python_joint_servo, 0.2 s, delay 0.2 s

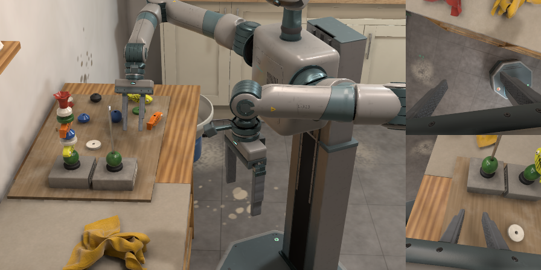R joints 99 66 -106 128 89 -49 -2, 525 -217 969, 24 48 -84, 89 -45 0, 42. L joints -10 115 21 113 117 -89 30, 444 477 1149, 0 0 -100, 0 -100 0, 128. Torso joints 701. Base. Camera 968 1493 2018, -33 -79 -52, -92 38 0
right.servo_j([1.731, 1.151, -1.852, 2.233, 1.556, -0.859, -0.042])
right.gripper.move(0.042)
left.servo_j([-0.179, 2.011, 0.374, 1.981, 2.037, -1.548, 0.528])
left.gripper.move(0.128)
torso.move(0.701)
base.move(0.000, 0.000, 0.000)

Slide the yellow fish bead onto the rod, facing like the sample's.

right.servo_j([1.690, 1.324, -1.821, 2.049, 1.965, -1.040, -0.888])
left.servo_j([-0.182, 2.010, 0.372, 1.984, 2.033, -1.544, 0.530])
torso.move(0.703)
